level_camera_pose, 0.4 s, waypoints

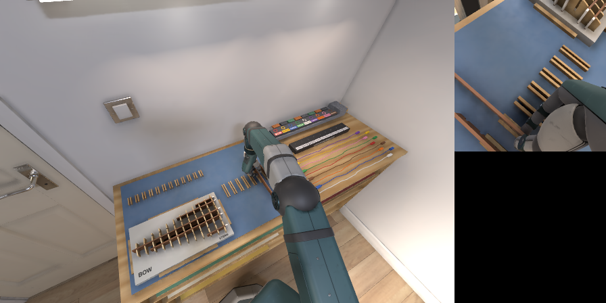R 146 697 480, 56 82 11, -70 55 -46, 0, tips 15 38 124, 16 57 126, 7 44 67. Base. Head 52 49. Camera 1562, 0 75 66, 100 0 0
R536674370556582511430555454000t500500500i500500500m500500500 B500500500 E500500

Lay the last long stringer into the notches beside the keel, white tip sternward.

R535673369556582511430555454000t500505499i501492498m500500501
